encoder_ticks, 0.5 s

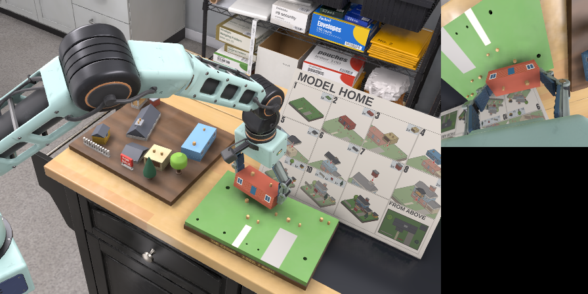R joints 38 45 34 86 -26 47 -11, 620 -136 71, 18 4 -98, -23 97 0, 109. Torso joints 420. Base. Camera 53 -676 865, 47 58 -66, 81 -59 6
2475,2563,2434,3032,1751,2579,1925,109,420,0,0,2048

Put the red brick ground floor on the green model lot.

2619,2544,2522,3109,1765,2502,1763,99,419,0,0,2048
